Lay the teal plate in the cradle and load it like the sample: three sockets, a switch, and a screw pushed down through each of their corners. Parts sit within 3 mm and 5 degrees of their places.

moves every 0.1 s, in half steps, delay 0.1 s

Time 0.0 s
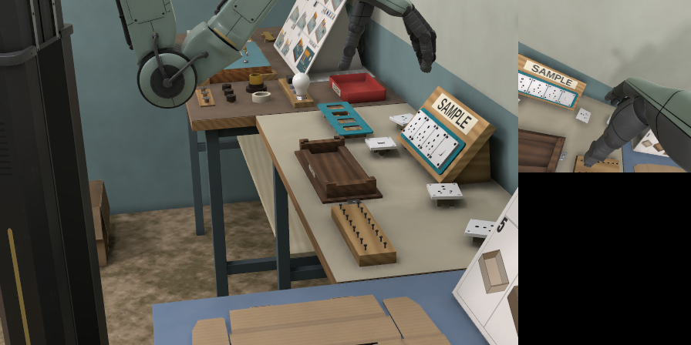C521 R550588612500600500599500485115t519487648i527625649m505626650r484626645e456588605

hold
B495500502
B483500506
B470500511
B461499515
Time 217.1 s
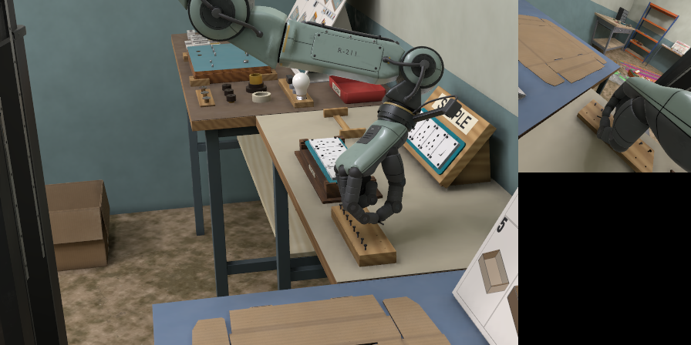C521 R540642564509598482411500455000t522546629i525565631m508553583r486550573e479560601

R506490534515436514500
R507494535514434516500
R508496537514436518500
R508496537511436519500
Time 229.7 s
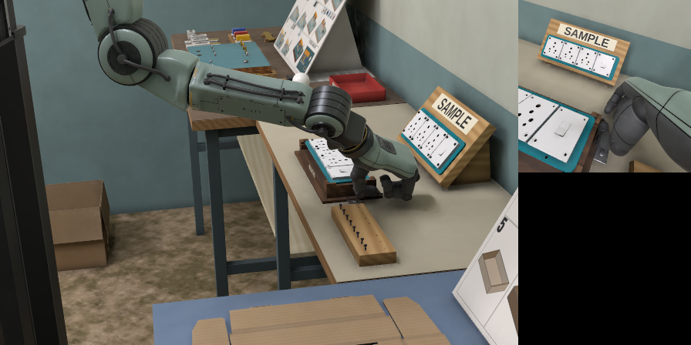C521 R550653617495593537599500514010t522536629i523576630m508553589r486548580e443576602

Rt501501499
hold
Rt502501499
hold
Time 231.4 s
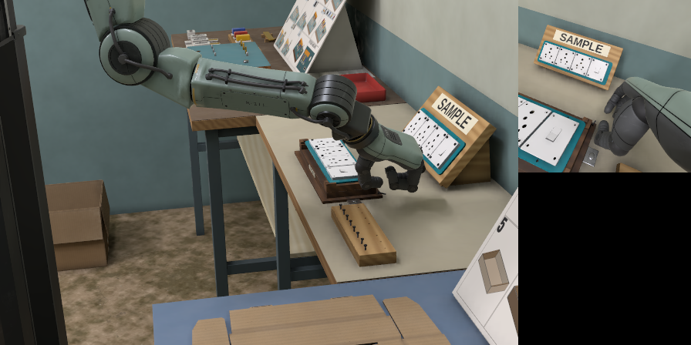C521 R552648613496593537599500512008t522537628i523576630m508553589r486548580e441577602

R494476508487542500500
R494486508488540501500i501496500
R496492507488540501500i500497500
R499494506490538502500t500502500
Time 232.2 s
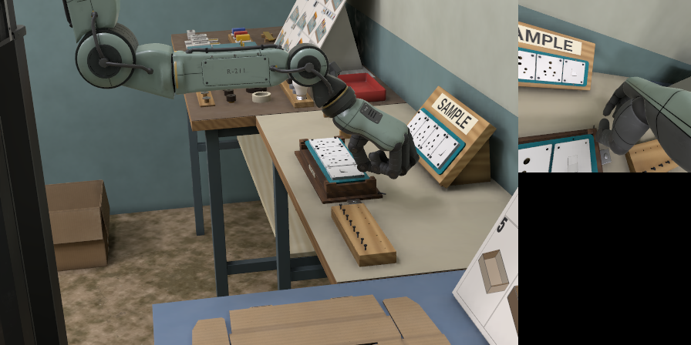C521 R550643615509598518588500453000t522541628i524569630m508553589r487548579e432579608

R501500507488550510500t500500501i500501500m500500501r500500501
R501502507488554512500t500501501
R500502509489560514500
R500502509489562517500
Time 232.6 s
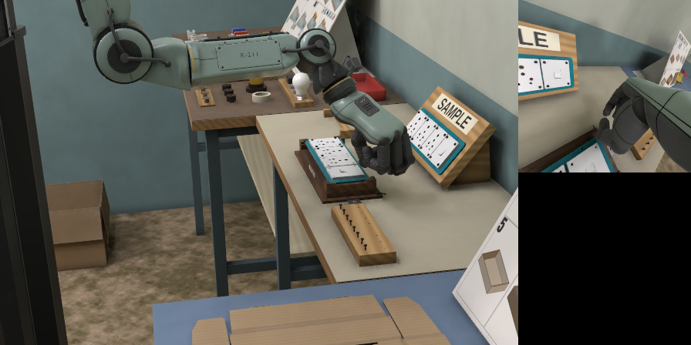C521 R550643616508599506563500423000t522543629i524570630m508553590r487548580e443577613

R500504509490564520500
R501508507493560519500
R500510504496552518500
R498512504498546517500
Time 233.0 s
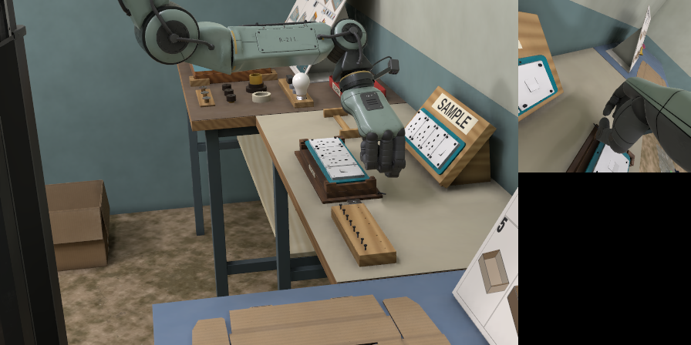C521 R550644617499600500527500404000t522543629i524570630m508553590r487548580e458571619

R499518502499540515500
R499524502499532511500
R499526502501518507500
R500524500
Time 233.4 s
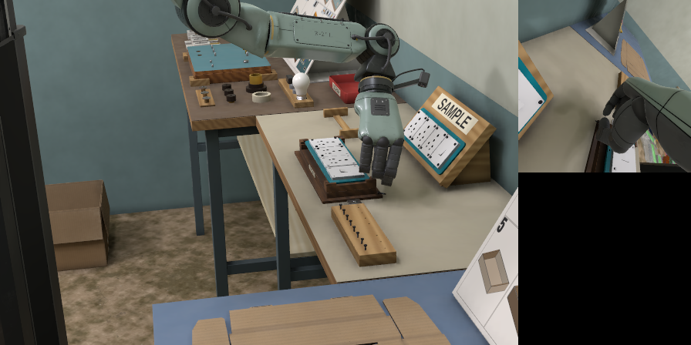C521 R549648618489599500497500400000t523543629i524570630m508553590r487548580e475561624

R500514500
hold
R500498500500500500500
hold
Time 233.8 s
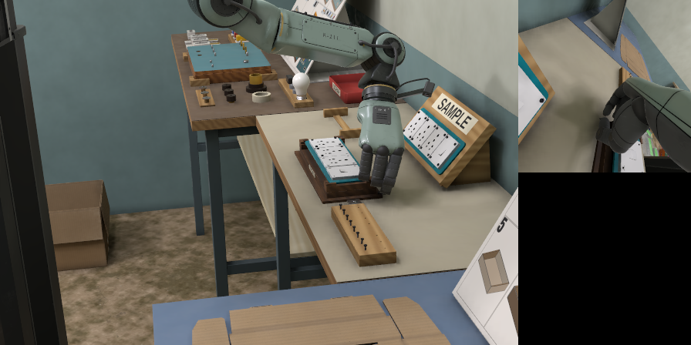C521 R549651618488599501494500400000t523543629i524570630m508553590r487548580e479559625

R500502500
R500506500
R500508500
R500510500
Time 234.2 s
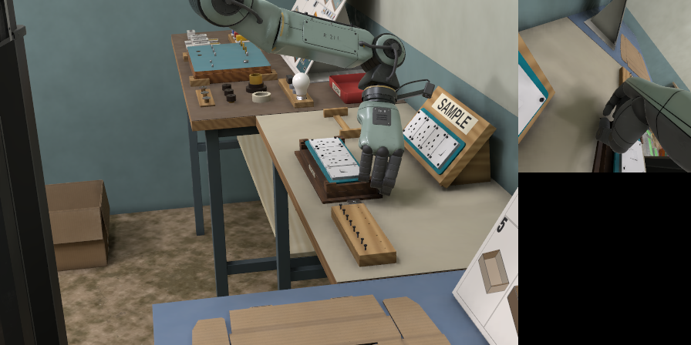C521 R549652618488599501494500400000t523543629i524570630m508553590r487548580e480558625

R498510499
hold
hold
Rm499499501
R499500502499500502500
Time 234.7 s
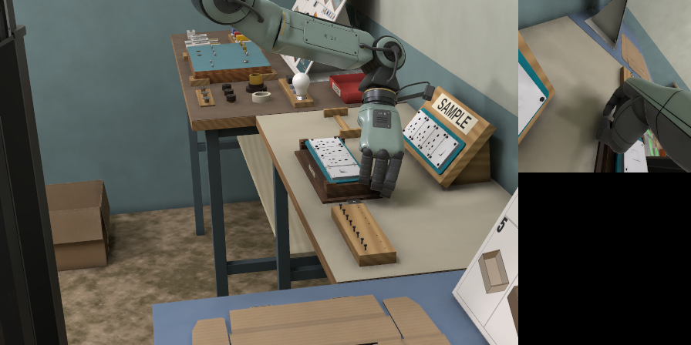C521 R550653617488599501494500400000t523543629i524570630m508553589r487548580e480558625

R499496502500498504500m499499502
R499496502499492511500
R502498501498488517500m500500501
R504500500501488516500
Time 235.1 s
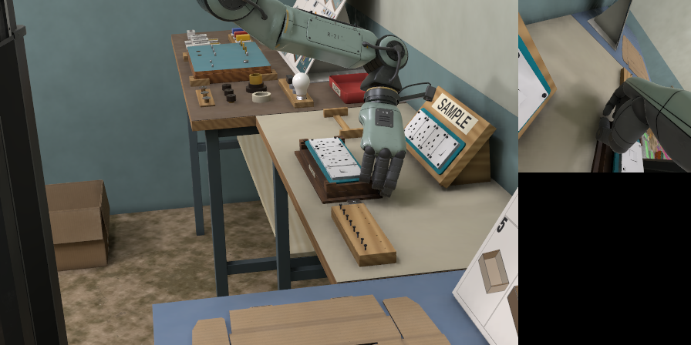C521 R549652618482598500498500400000t523543629i525570630m507552590r487548580e482556626

R503502499500490513500m500500499
R501504498
R502504501
hold
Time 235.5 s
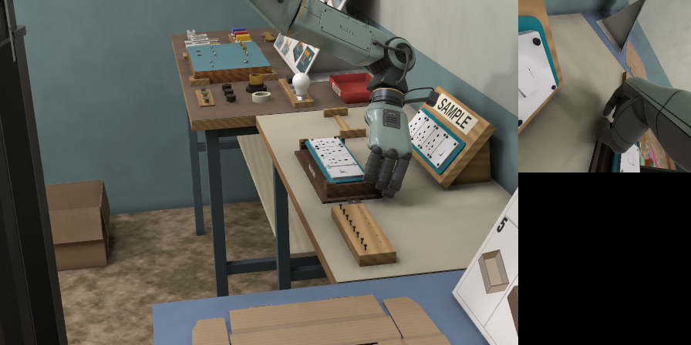C521 R549653617474597498504500400000t522543629i525570630m507552590r487548580e491548628

R500500500
Rm501501500
hold
hold
R500502500
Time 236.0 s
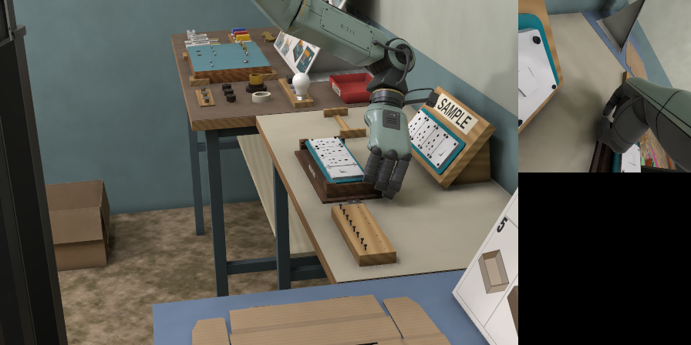C521 R549653617474597499504500400000t522543629i524570630m508553590r487548580e492546629

R500502500502500501500
hold
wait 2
Rt500503500i500497501
Rt500505500i501495501
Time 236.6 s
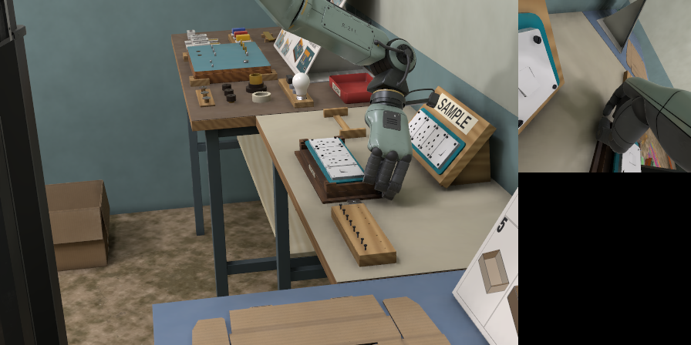C521 R549654618474597499504500400000t522543629i524570630m508553589r487548580e494545629

hold
Rt500504500i501495500
Rt500501499i500497499r500500499
Rt500503498i500495497m500499496r500500496
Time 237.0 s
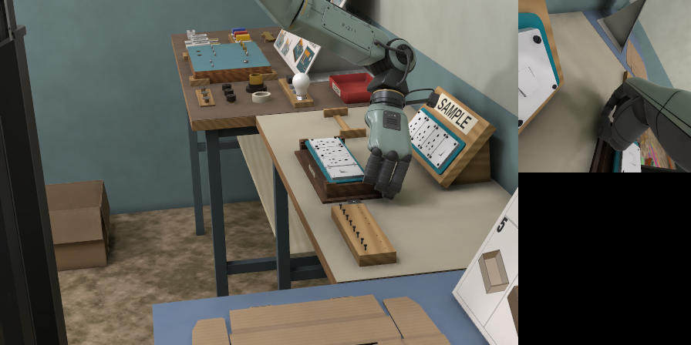C521 R549654618474597499504500400000t523548629i525565632m508553590r487548580e494545629

Rt500504498
Rm500500496r500500496
Rm500500496r500500497
Rm500500496r500500497
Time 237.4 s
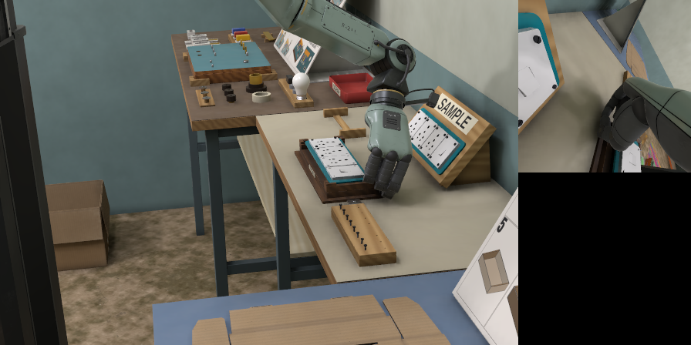C521 R549654618474597499504500400000t522549629i525563631m509553585r487548575e494545629

R500498500m500500496r500500497
R501492498m500500496r500501497
R502488496
R503486495m500501498r500501498
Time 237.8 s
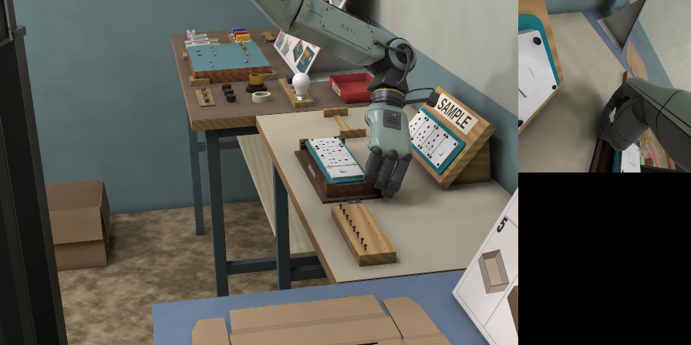C521 R550653617474597499504500400000t522549629i525563631m509553580r487549571e490549627

R503490495
Rr500501498
hold
hold
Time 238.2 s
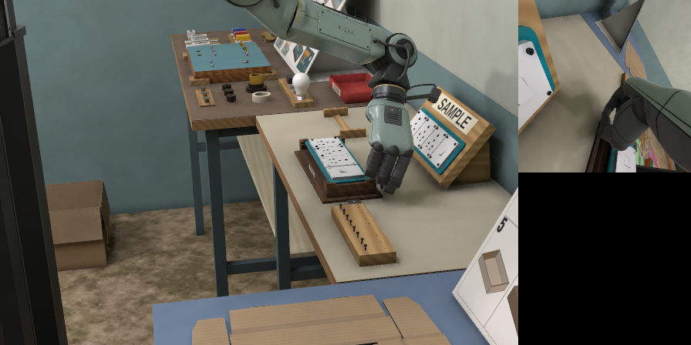C521 R550651616474596499504500400000t522549629i525563631m509554578r487550569e488550627

hold
R511496492
R522496482499498497500
R525498477501496494500
R521502475500492491500
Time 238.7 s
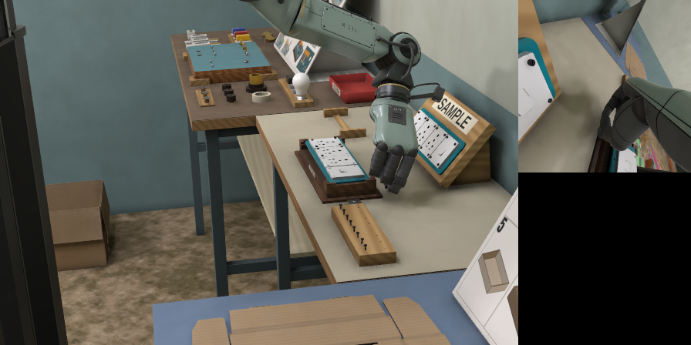C521 R553650614475597499505500400000t522549629i525563631m509554578r487550569e491549625

R519506471501490485500
R518508469501486480500
R512508470501486480500
R510510480503492486500
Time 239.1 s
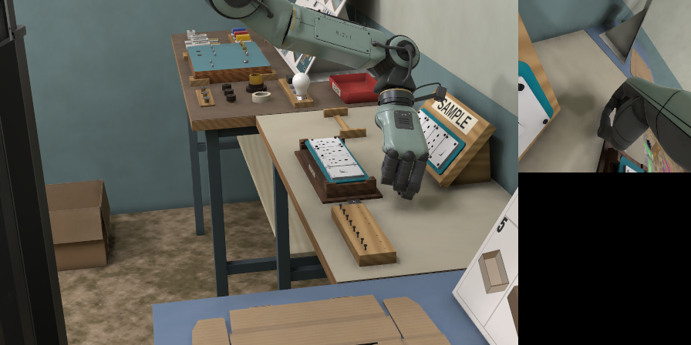C521 R557652608484599498512500401000t522549629i525563631m509554578r487550569e483556622

R505512489502496492500
R504514497
R500512500
hold
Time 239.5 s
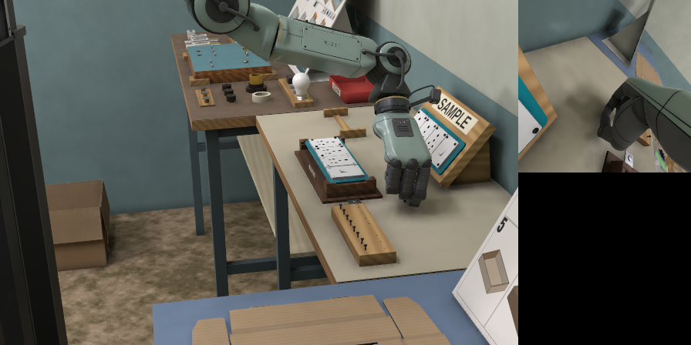C521 R559654606491600499517500401000t522549629i525563631m509554578r487550569e479560619

hold
hold
Rt500502499i500498499
Rt500501500i500499500
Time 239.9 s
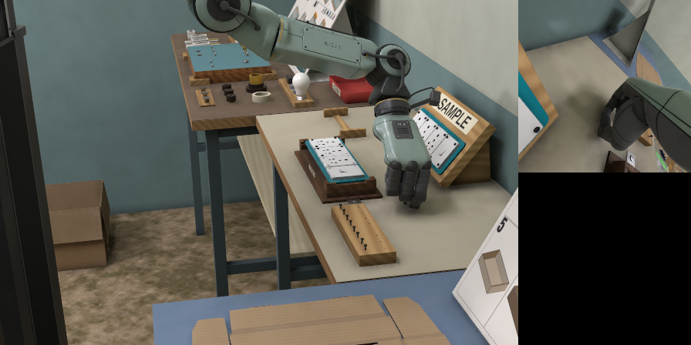C521 R559655606491600499517500401000t522549629i525563631m509554578r487550569e479560619

Rt500499500i500501500
hold
Rt500498500i500502500
Rt500498500
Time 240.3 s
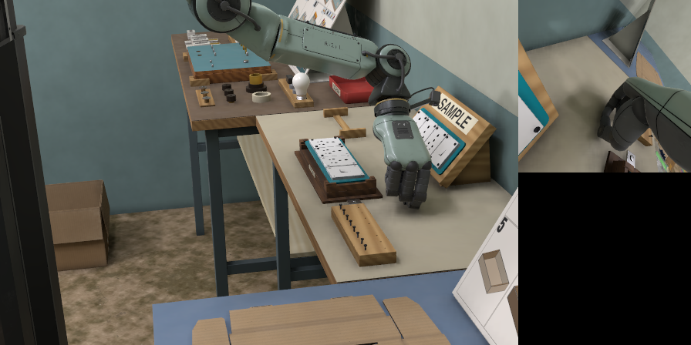C521 R559655606491600499517500401000t522548629i525564631m509554578r487550569e479560619

Rt500496500i499505500m500499505r500499504
Rm499500507r500499506
Rm499499508r500499507
Rm500500506r500499506
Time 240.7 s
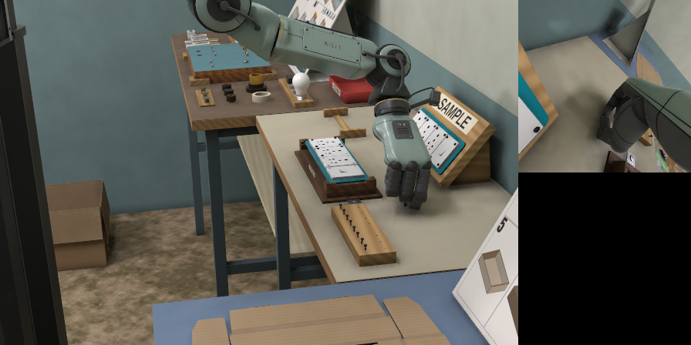C521 R559655606491600499517500401000t522545629i524568631m508553583r487549573e479560619

Rr500499504
Rm500500502r500500503
R498496499
R497488501499500497500r500500501
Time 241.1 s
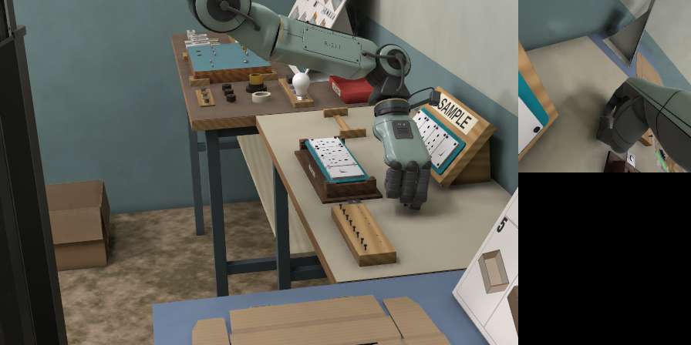C521 R559654606491600499517500401000t522544629i524569631m508552589r487549579e478560619

R492486498500500491500m500500501
R486488497503500481500
R478494496505500476500
R473496496505500471500
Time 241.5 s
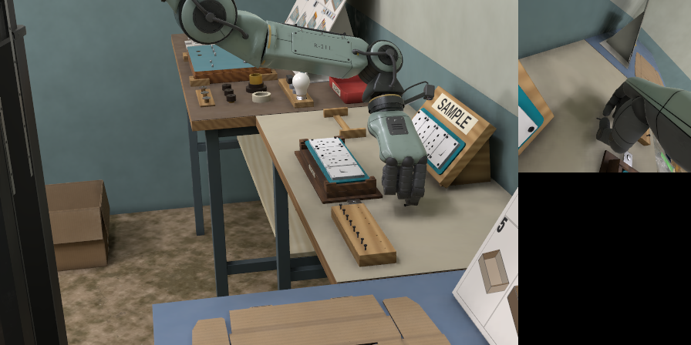C521 R557652605501600500517500401000t522544629i524569631m508552590r487548580e465568617

R475498497506500470500
R477500498504500473500
R483500498503500479500
hold
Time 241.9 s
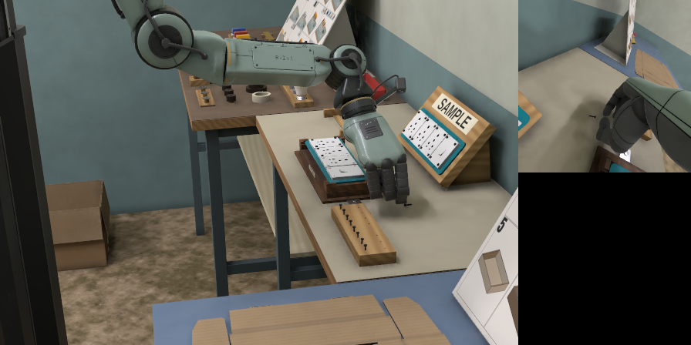C521 R553651605521598503517500401000t522544629i524569631m508552590r487548580e449575613

hold
hold
hold
R510504498500486500500
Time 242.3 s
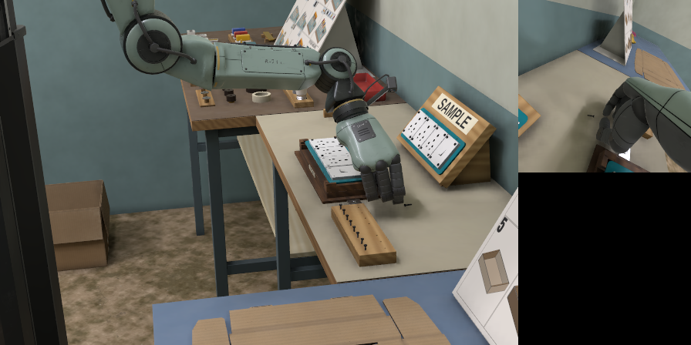C521 R553651605524597504517500401000t522544629i524569631m508552590r487548580e449575613

R521506497500470500500
R525510499501466498500
R522514500499468497500
R512516499498480499500
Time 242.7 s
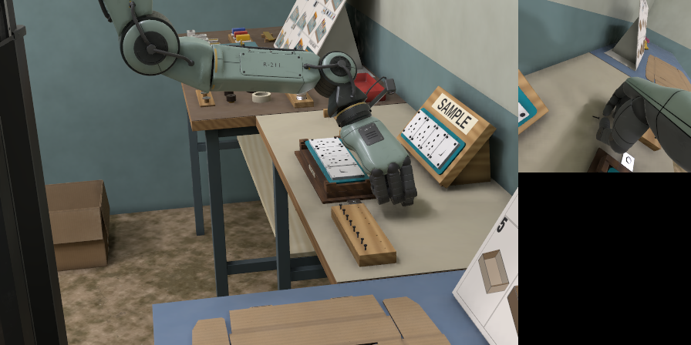C521 R557653605522597509536500407000t522544629i524569631m508552590r487548580e448575612

R504512500
R500506500
R500502500
hold
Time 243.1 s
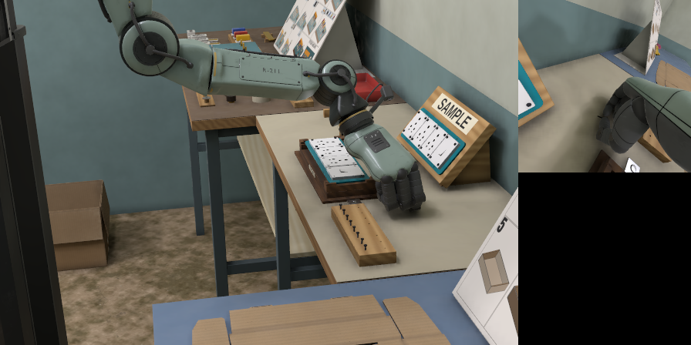C521 R558655605522597509541499409000t522544629i524569631m508552590r487548580e448575611

hold
Rt500503500i500496500
Rt500505500i501495500
Ri501495500
Rt500504500i500496500
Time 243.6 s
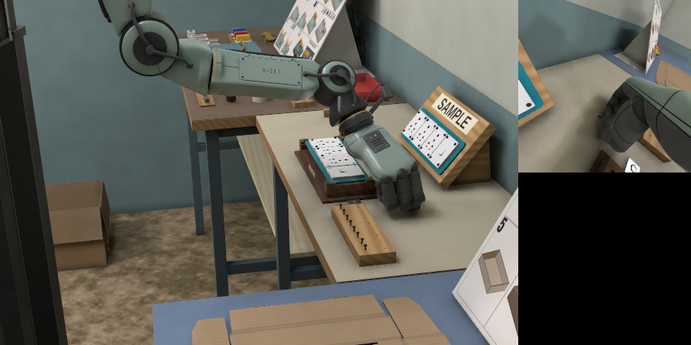C521 R558655605522597509541499409000t522547629i525566631m508552590r487548580e448575611

Rt500501499i500498499m500500499r500500499
Rt501501498m500500497r500500497
Ri501498498m500500496r500500496
Rm500500496r500500496
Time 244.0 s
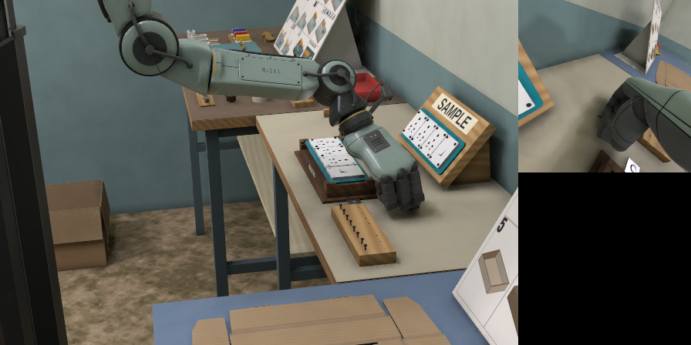C521 R558655605522597509541499409000t522547629i525565631m508552588r487549579e448575611

Ri500499499m500500497
Rm500500497r500501498
R500496500
R500490500
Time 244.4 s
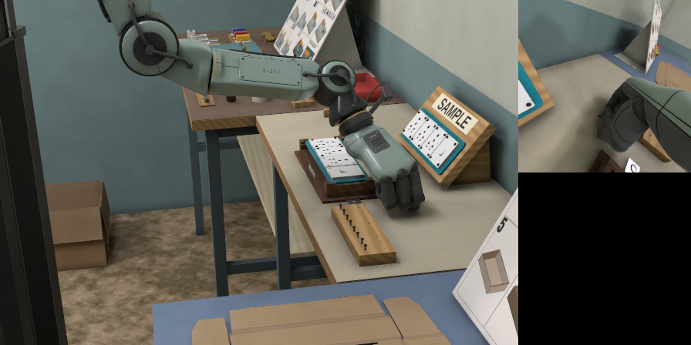C521 R558655605522597509541499409000t522547628i525565631m508552583r487549574e448575611

R500486500
R500486500
R500484500
R500484500
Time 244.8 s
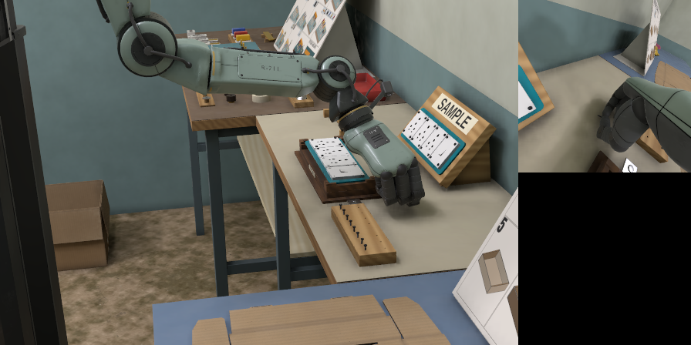C521 R558653605522597509541499409000t522547628i525565631m508552583r487550574e447576611

R500488500
hold
hold
hold
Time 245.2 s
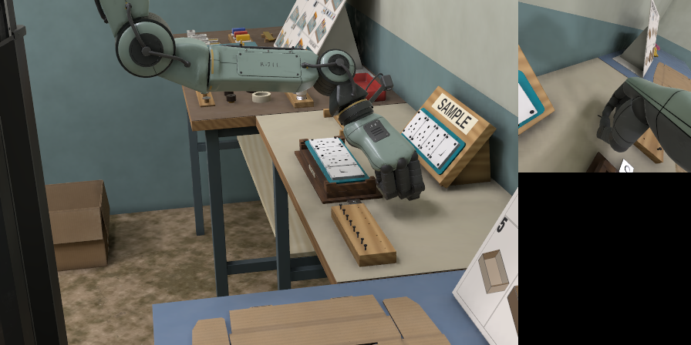C521 R558650605522597509541499409000t522547628i525565631m508552583r487550574e446576611

R498482504496486509500
R494466508490470520500
R493468510485462526500
R490478511480458528500
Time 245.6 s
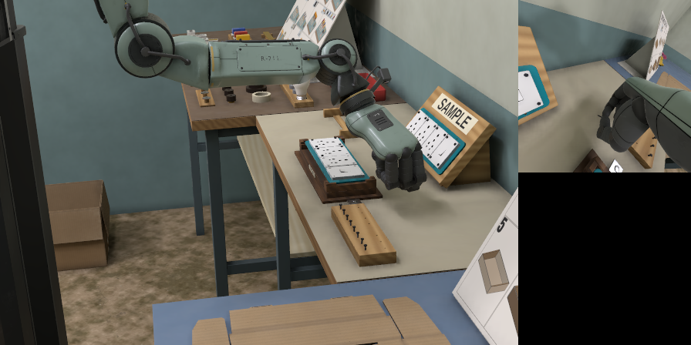C521 R557646606512599507554499416000t522547628i525565631m508552583r487550574e446576611

R490484515475454528500
R489488517473454527500
R489490517472454524500
R486492515472454522500
